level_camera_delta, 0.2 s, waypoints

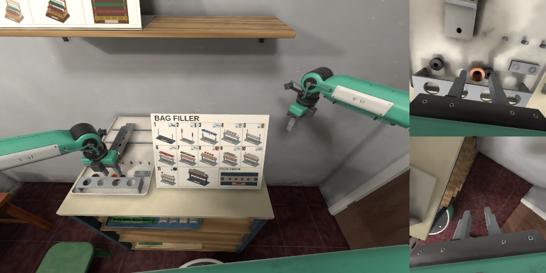R 370 470 512, 0 100 1, 80 0 60, 27. L -372 580 354, 0 100 0, 100 0 -1, 43. Base. Camera 628, 0 72 69, 100 0 0

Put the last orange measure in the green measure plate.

R500500500 L500512499 B500500500
